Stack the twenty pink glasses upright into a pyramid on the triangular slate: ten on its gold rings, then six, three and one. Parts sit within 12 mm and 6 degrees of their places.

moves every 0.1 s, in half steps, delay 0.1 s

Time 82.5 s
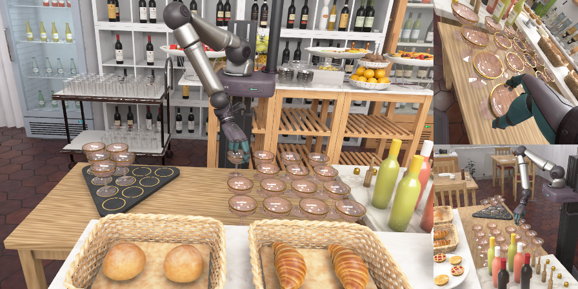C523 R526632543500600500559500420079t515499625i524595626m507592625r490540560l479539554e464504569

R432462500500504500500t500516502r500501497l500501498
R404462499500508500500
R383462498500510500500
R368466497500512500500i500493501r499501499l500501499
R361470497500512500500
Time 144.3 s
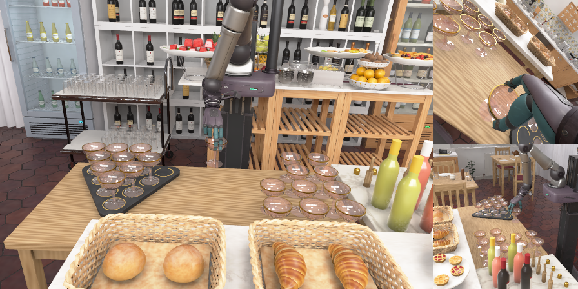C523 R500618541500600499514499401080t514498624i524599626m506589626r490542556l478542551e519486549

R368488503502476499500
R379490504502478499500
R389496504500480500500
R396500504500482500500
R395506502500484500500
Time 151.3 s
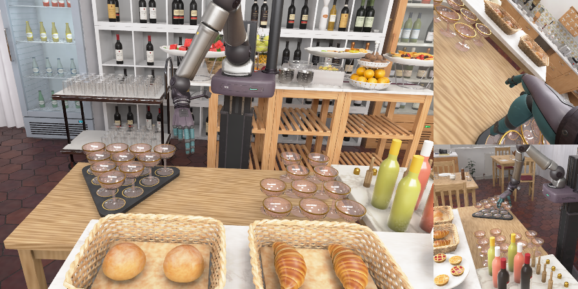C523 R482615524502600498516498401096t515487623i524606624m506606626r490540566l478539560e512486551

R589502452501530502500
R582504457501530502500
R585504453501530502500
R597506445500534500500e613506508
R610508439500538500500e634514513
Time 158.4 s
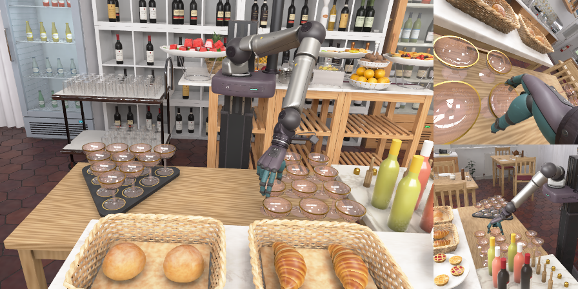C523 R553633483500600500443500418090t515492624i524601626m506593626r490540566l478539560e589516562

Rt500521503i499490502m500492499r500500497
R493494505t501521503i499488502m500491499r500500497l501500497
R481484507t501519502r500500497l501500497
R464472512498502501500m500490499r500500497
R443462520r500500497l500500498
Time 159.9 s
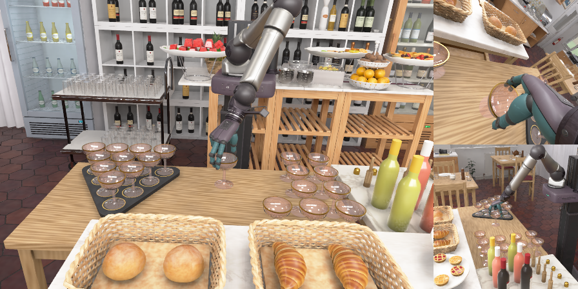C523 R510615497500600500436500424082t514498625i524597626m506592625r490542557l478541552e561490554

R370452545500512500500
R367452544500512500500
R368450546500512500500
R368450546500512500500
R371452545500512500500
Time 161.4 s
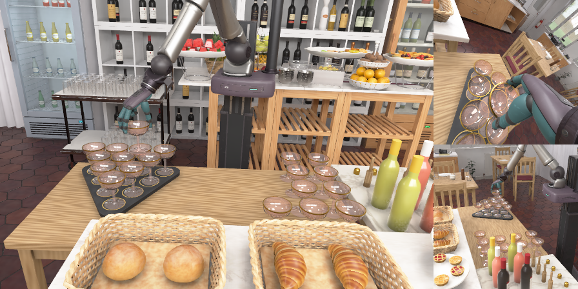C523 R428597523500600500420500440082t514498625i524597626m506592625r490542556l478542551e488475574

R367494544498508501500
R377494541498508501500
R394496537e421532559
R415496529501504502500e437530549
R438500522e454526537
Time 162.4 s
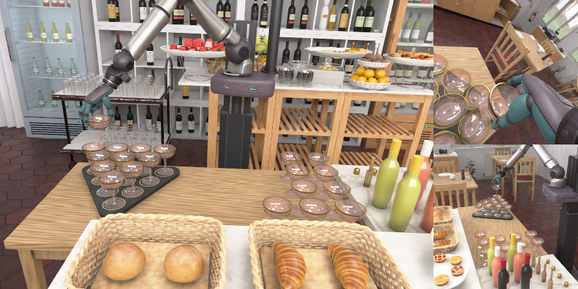C523 R395597533500600500416500446082t514498625i524597626m506592625r490542556l478542551e466483590

hold
hold
hold
R504496501
R506496500
hold
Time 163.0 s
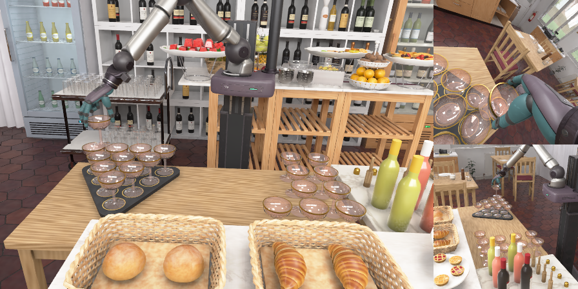C523 R396597533500600500416500446082t515498626i524597626m506592626r490543556l478542551e466483590

hold
hold
R505508502503500501500
R506516504505500502500
R506524504506500504500
R503524503
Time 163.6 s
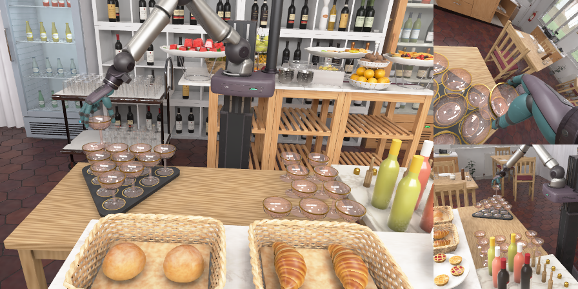C523 R396598533500600501416500446082t515498626i524597626m506592626r490543556l478542551e467483588

R504520505
R502516506
hold
R503504501
hold
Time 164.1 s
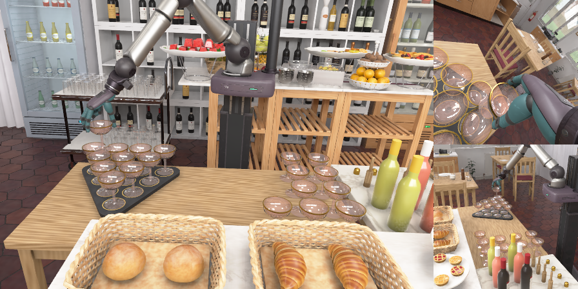C523 R396603534498600502416500446082t515498626i524597626m506592626r490543556l478542551e467485584

R503498501
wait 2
Rt500507501i500497501m500495500
Rt499500500i500499500m500499500
Rt500498500i500502500m500502500
Rt500497499i500503500m500504500
Rt501497499i500505499m500514500r500499502l500499501
R503500501t501495499i500505499r500500504l501498505
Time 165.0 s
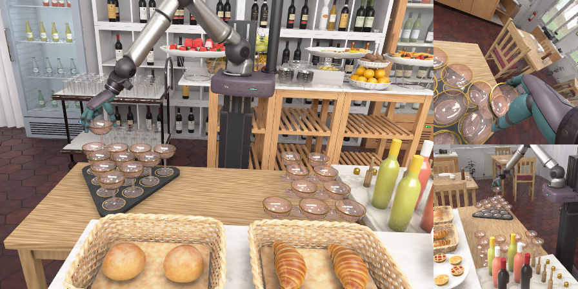C523 R396603534498600502416500446090t514494625i524602626m506596626r490543556l478542551e467485584

Ri500504498m500508499r500499504l500499503
Rt500497499i500505498r500497504l501498505
Ri500502500r500498504l500500503
Rr500498503l500500502
Rr500500502l500500502
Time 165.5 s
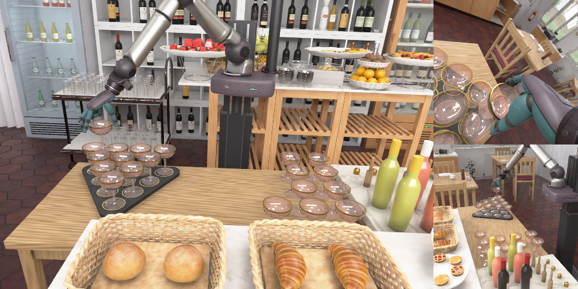C523 R396603533498600502416500446096t515488623i524606624m506607625r490540563l478540557e467486584

Rr500500502
hold
Rr500500502
hold
Rl501499501
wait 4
R501488502
R501472502
R506456500
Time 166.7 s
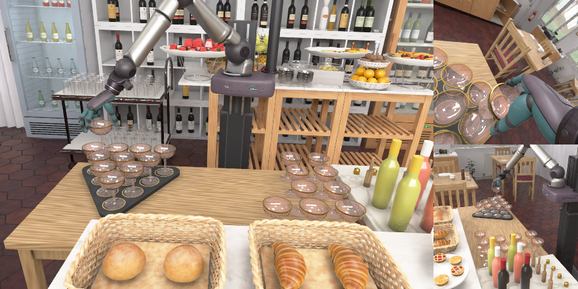C523 R396602533498600502416500446096t515488623i524605625m506607625r490540566l479539560e467485585

R516446497
R535448486499496498500
R557460474499492498500
R584474460500488500500
R607488448500484500500
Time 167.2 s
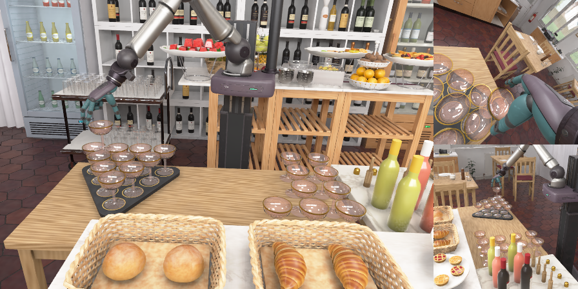C523 R400594532499600502417500445096t515488623i524605625m506607625r490540566l479539560e471479587

R623496440500480500500
R633504437499476498500
R635510438499472498500
R635512438499470498500
R635516436499470498500
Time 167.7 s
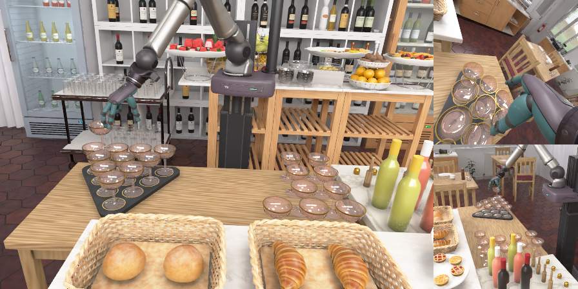C523 R424593519499600502426500433096t515488623i524605625m506607625r490540566l479539560e484474579

R635518436500468500500
R637520436500468500500
R635520436500466500500
R633522437499466498500
R628522441499466498500
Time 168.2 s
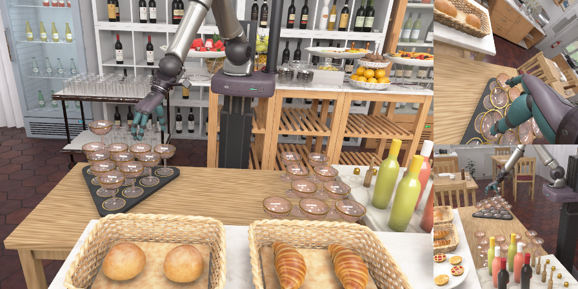C523 R454598504498600502444500417096t515488623i524605625m506607625r490540566l479539560e499474568

R625524440499466498500
R627526439499466498500
R628528437499466498500
R630530436499464498500
R630530436500464500500
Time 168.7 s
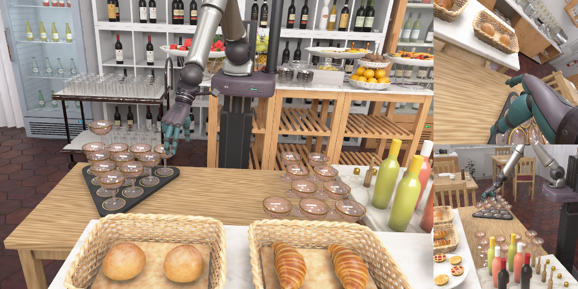C523 R477602493499600501463501407096t515488623i524605625m506607625r490540566l479539560e505476562

R630530436500464500500
R630530436499466498500
R630530436499466498500
R630532436497466499500
R630532436497468499500
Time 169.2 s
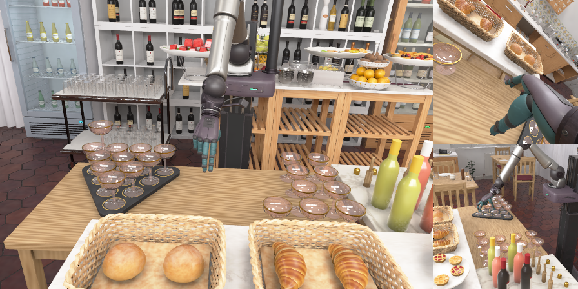C523 R506610477499600501490501401096t515488623i524605625m506607625r490540566l479539560e514484552

R630532436497470499500
R630532436499470498500
R628532437499472498500
R625532440500474500500
R616532445498478501500
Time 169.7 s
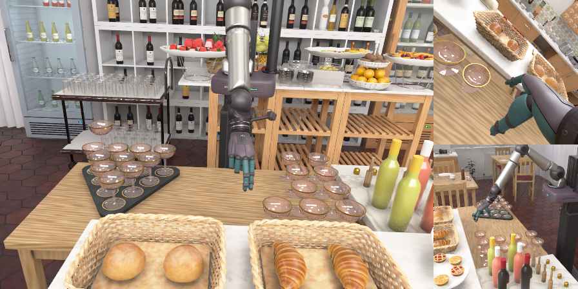C523 R532617464500600501511501401096t515488623i524605625m506607625r490540566l479539560e520496543

R601528450497482499500
R582524461497488499500
R560520471
R536514483
R518508492
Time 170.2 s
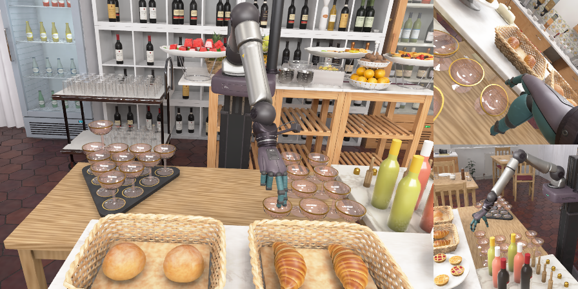C523 R550622455500600500521500402096t515488623i524605625m506607625r490540566l479539560e526504538

R506502498
hold
hold
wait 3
R495498504
hold
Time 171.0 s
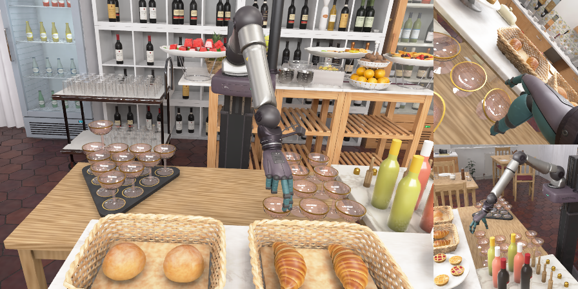C523 R552623454500600500521500402096t515488623i524605625m506607625r490540566l479539560e528506538

hold
hold
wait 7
R498514501
R497530499
R497542499
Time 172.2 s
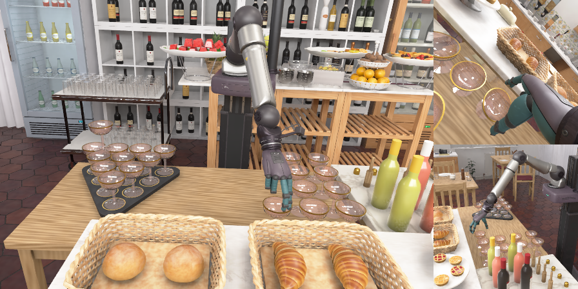C523 R552624454500600500521500402096t515488623i524605625m506607625r490540566l479539560e527507537

R497544499
R499538503
R499530503
R499518503
hold
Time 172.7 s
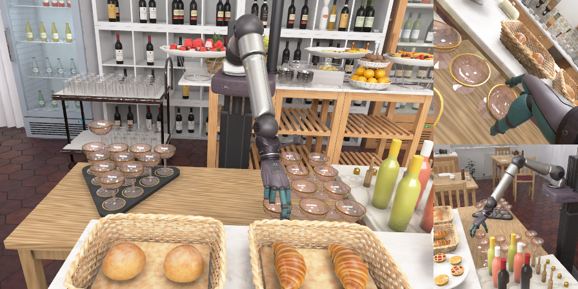C523 R552632453500600500521500402096t515488623i524605625m506607625r490540566l479539560e528513535

hold
hold
hold
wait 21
Rt500510501i500495500m500495500
hold
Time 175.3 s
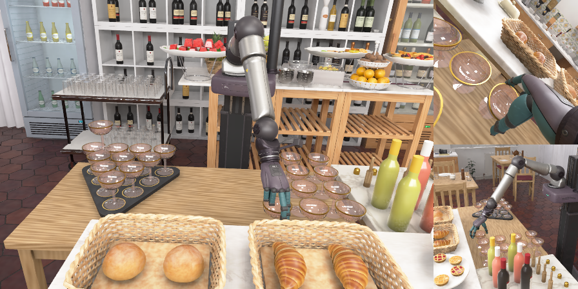C523 R552633453500600500521500402096t515491624i524603625m506606625r490540566l479539560e529513535

Rt500508501i500499500m500495500
Rt500501501i500504499m500495500
Rm500495500
Rm500495500
Rm500495500
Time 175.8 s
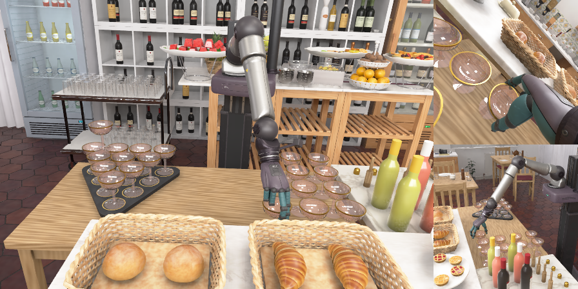C523 R552633453500600500521500402091t515494624i524603625m506598625r490540566l479539560e529513535

Rm500495500
Rm500495500
Rm500495500
Rm500499500
Rt500509501i500496501m500496500r500501498l500500499
Rt500518502i499492502m500493500r500500497l501500497
Rt500521502i499491502m500490499r500500497
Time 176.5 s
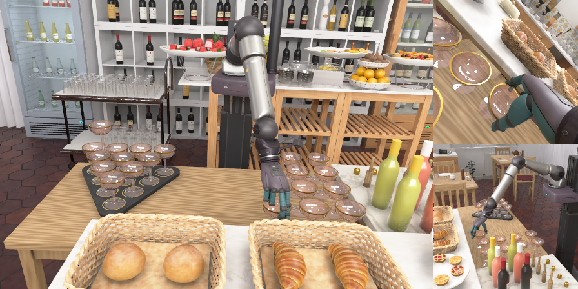C523 R552633453500600500521500402084t515497625i524601626m506591625r490540565l479539559e529513535

R497496503m500488499r500500497l501501497
R488486508t500518501i500492502m500486499r500500497
R474476517r500500497l500500498
R455464528r500500497l500500498
R435458539500504500500i499491502l500500498
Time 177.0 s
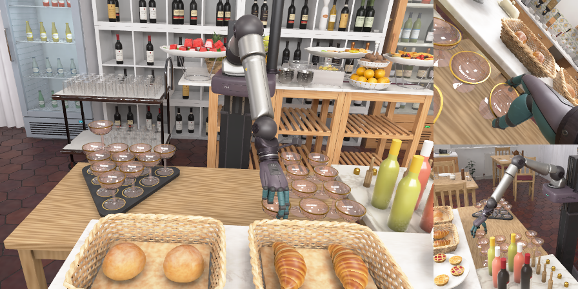C523 R550632454500600500521500402080t515500625i524600626m506591625r490540561l479540555e528512535

R414454551500506500500r500501497l500501498
R400450560500510500500
R388450568500512500500
R383450572500514500500r500501499l500501499e443432543
R381452573500514500500e442438546
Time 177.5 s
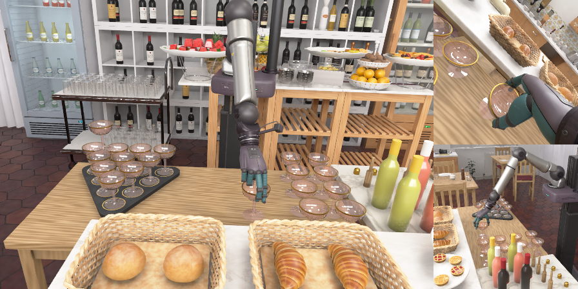C523 R531622465500600500516500401080t515500625i524600626m506591626r490541557l478541552e516496543

R381452573500516500500e441442550
R379454574502518499500r499501499l500501499e440446553
R379456574502520499500e439448555
R379456574502522499500e439452557
R379458574500524500500e440456559
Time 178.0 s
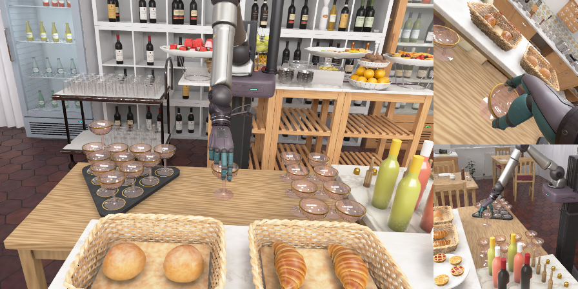C523 R507613480500600500504500400080t515500625i524600626m506591626r490542556l478542551e505485554

R379458574500526500500e443458562
R379458574500526500500e446462565
R379458574500528500500e447464567
R379458574500528500500e448468569
R380460575500530500500e448470571
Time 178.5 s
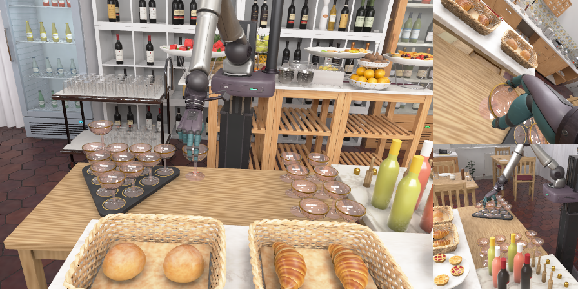C523 R483605495500600500485500401080t515500625i524600626m506591626r490542556l478542551e494476567

R382460575500530500500e450474575
R379464574500530500500e450480575
R379466574500530500500e450484576
R378468574500532500500
R378470576500532500500
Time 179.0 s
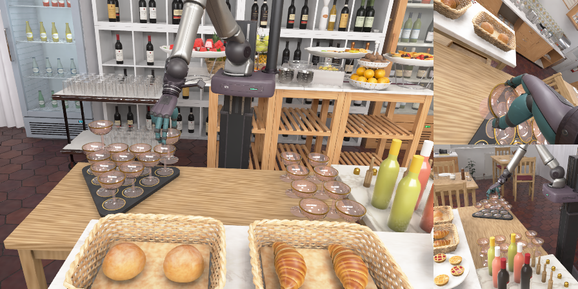C523 R458598509500600499465499406080t515500625i524600626m506591626r490542556l478542551e484472582

R378474576500530500500
R378478576500530500500
R379484574500528500500
R384490570500526500500
R399502563501520502500
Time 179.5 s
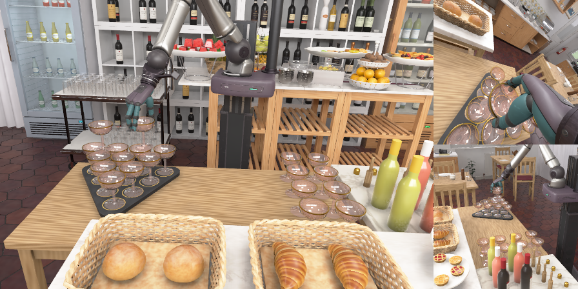C523 R436594523500600499447500415080t515500625i524600626m506591626r490542556l478542551e475473595

R416510552501516502500
R443518537501510502500
R464522525
hold
R494508506
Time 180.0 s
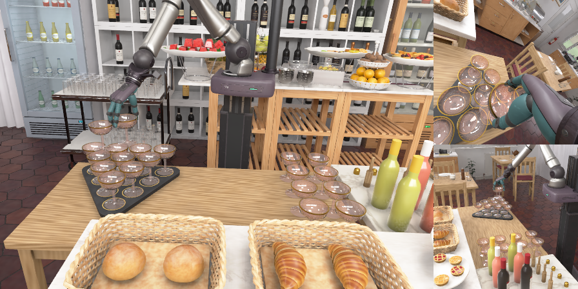C523 R420596533500600500439500421080t515500625i524600626m506591626r490542556l478542551e467477603

hold
R503498501500500500500
hold
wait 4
R504498501
hold
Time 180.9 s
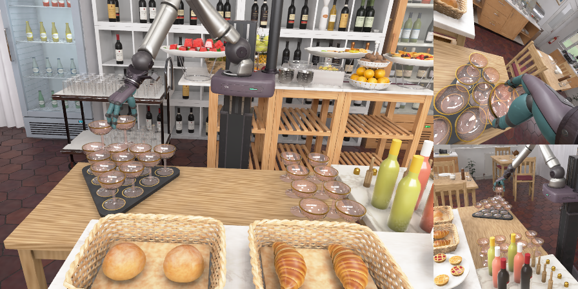C523 R419597533500600500438500421080t515500625i524600626m506591626r490542556l478542551e467478603

hold
hold
R505498502
R505506502498500501500t499518501i499492502r500501499
R505514502496502501500
R505522502
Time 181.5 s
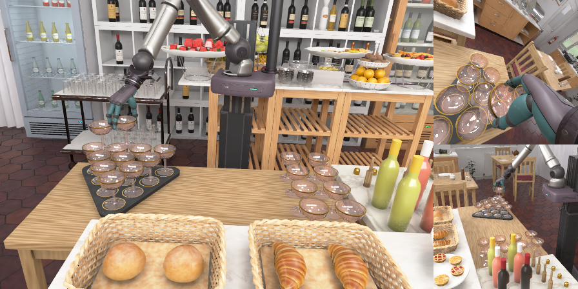C523 R419598533500600499438499421081t515499625i524600626m506591626r490543556l478542551e467478601

R503522501
R503520501
R503516501
hold
hold
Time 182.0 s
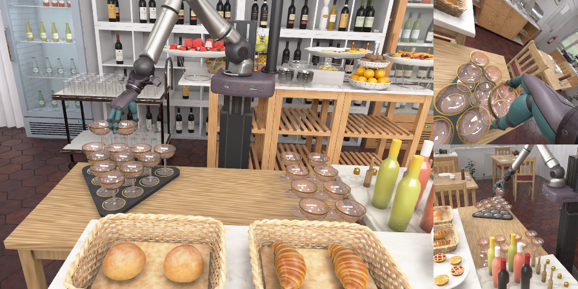C523 R420603533499600498438498422081t514499625i524600626m506590626r490543556l478542551e468479596

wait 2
R501498504t500509501i499496501m500494500
Rt499500500i500499500m500499500
Rt500498500i500502499m500502500
Rt500497501m500505500
Rt501494499i500503499m500515500r500499502l500499501
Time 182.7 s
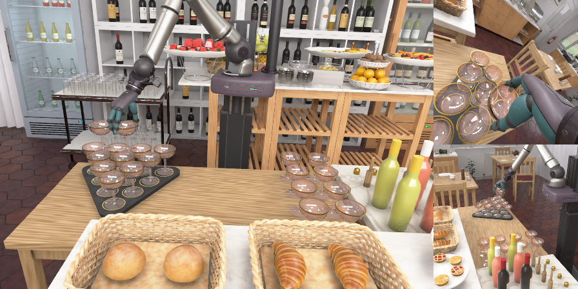C523 R420603533499600499438498422085t514495624i524600626m506591626r490543556l478542551e468479596

Rt501494499i500505499m500514500r500498506l501498505
Rt501495499i500507498r500499504l500499503
Ri500505498r500499503l501499505
Rt501500500i500501499r500499505l500500503
Rt500501500m501500499l500500502
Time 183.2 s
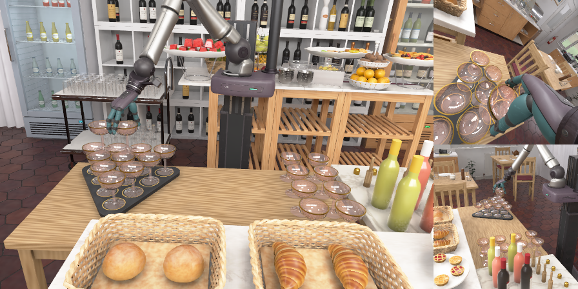C523 R420603533499600499438498422096t515487623i524606624m506606626r490541560l478540555e468479596

R503490501r500501503l500500502
R503472501r500500502
R506456500
R515444501r500500501l501499501
R535448498500498500500
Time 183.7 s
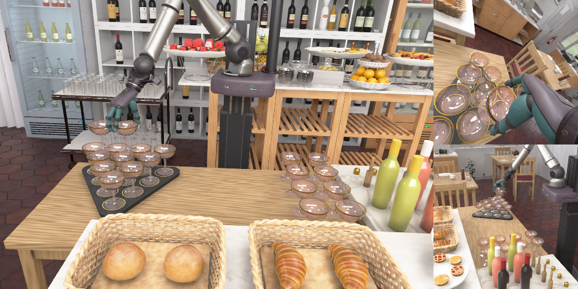C523 R420600533499600498438498422096t515488623i523601626m507606625r490540566l478540559e468478598

R561460494500494500500
R594476491500488500500
R618490487500482500500
R636500484500478500500
R645506484500474500500
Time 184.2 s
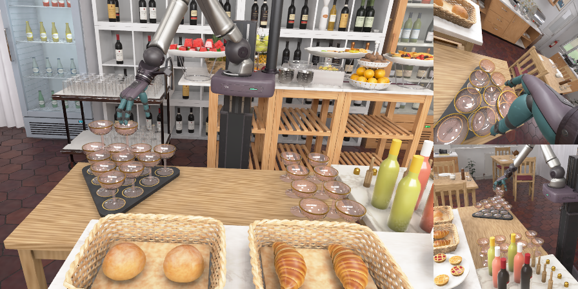C523 R433592531499600498442498419096t515488623i523601626m507606625r490540566l479539559e478470598

R649512484500472500500
R649516484502470499500
R650518486502470499500
R649520484502468499500
R647522485500466500500
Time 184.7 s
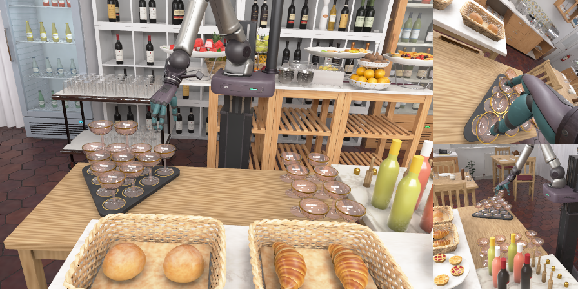C523 R462595527499600499459499409096t515488623i523601626m507606625r490540566l479539559e493465587

R645524486500466500500
R643526486500466500500
R641528485500466500500
R641530485500464500500
R641530485500464500500e562518447
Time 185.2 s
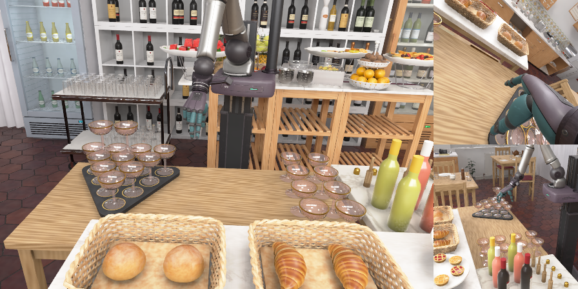C523 R494601523499600499484499401096t515488623i523601626m507606625r490540566l479539559e508466575

R643532486500464500500e566520445
R645532486500464500500e568524447
R645534486499464498500e570526450
R645534484501464497500e573530454
R643534484500466500500e576532457
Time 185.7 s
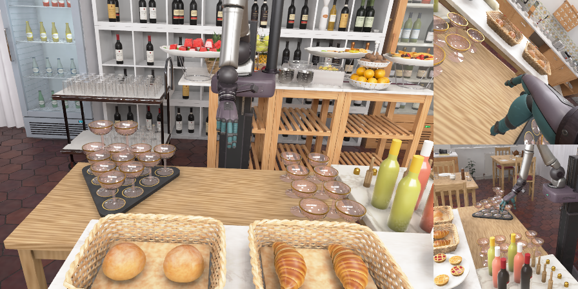C523 R521607520499600499507499400096t515488623i523601626m507606625r490540566l479539559e519469566

R645534484500468500500e577532461
R645534486500468500500e581536464
R645534486499470498500e582538469
R643536486499472498500
R639536486499474498500
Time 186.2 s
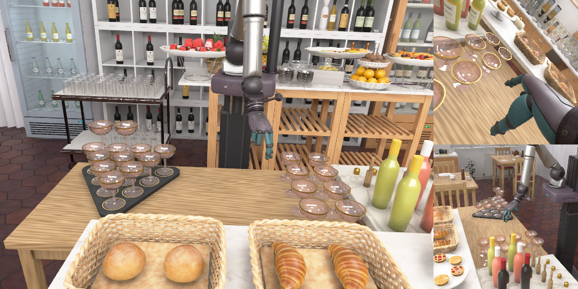C523 R550614516499600500529500404096t515488623i523601626m507606625r490540566l479539559e535476558

R629534487500478500500
R612530489500482500500
R590526492500486500500
R566522494
R541514496
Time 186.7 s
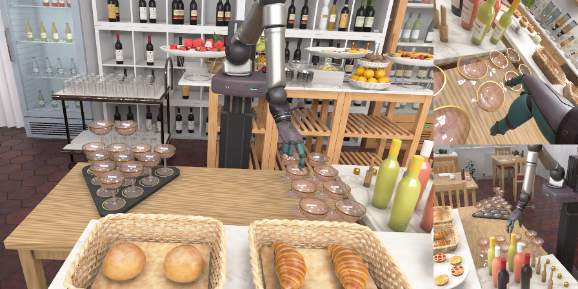C523 R577621513499600500544500410096t515488623i523602626m507606625r490540566l479539559e552485555

R522508501
hold
R501500502
hold
hold
hold
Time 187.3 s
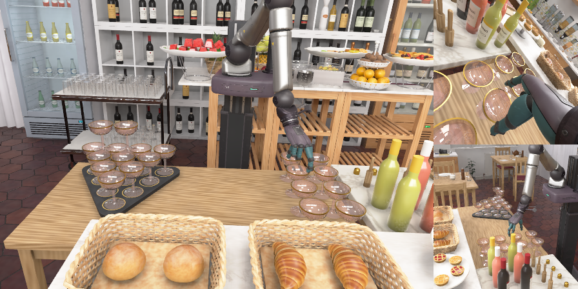C523 R581623512500600500545500411096t515488623i524602626m507606625r490540566l479539559e555486554

hold
R495498504
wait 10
Ri498504498
hold
hold
hold
hold
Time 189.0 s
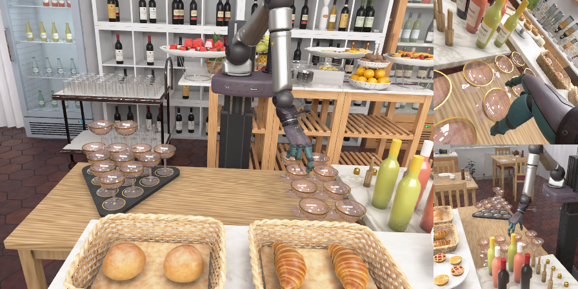C523 R581623512500600500545500411096t515488623i521602625m507606625r490540566l479539559e554486554

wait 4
R497516499
R499532496
R499544496
R501544497
R500538500
R499530503
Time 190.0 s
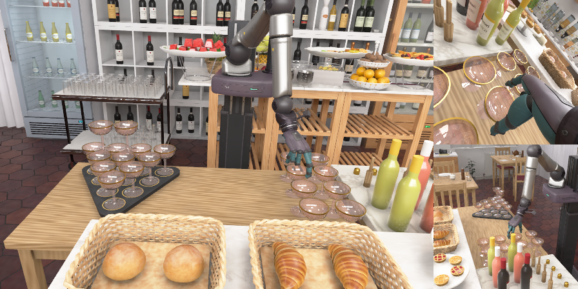C523 R581629511500600500545500411096t515488623i521602625m507606625r490540566l479539559e556491551

R499518503
hold
hold
Ri499504498
hold
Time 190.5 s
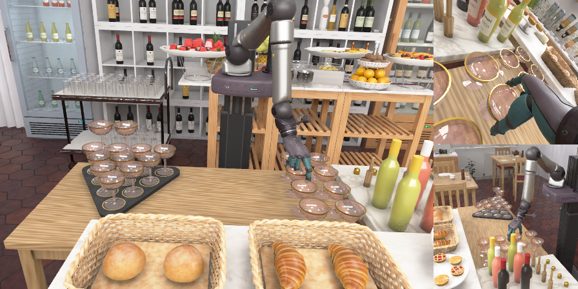C523 R581633511500600500545500411096t515488623i521602625m507606625r490540566l479539559e557495549

Ri500504498
Rt500511501i503497500m500494500
Ri503497500
Rt500509501i502503499m500494500
Rt500501501m500494501
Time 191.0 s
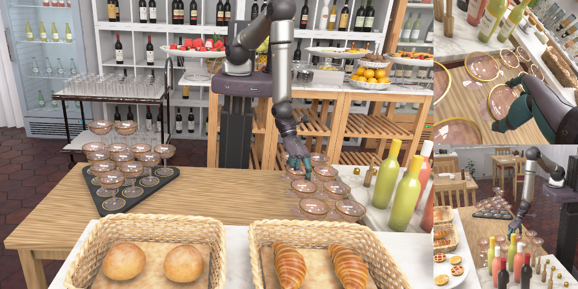C523 R581633512500600500545500411089t515496624i523600626m507600625r490540566l479539559e557495549

Rm500494501
Rm500495500
Rm500496499
Rm500496499
Rm500495500
Rm500495500
Rm500495500
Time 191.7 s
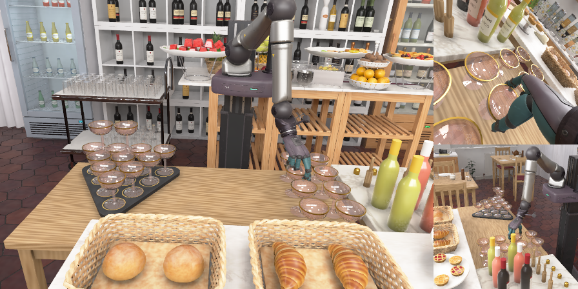C523 R581633511500600500545500411087t515493624i523601626m507590625r490540566l479539559e557495549

Rt500509501i501500500m500497500r500500499
Rt501517502i500496501m500494500r500500497l500500497
Rt501524502i500492502m500490499
R494492502t500521502r500500497l501500497
R489480504i500492502m499488499r500500497l501501498
R472466510500502500500t500520501r500500497l501501498
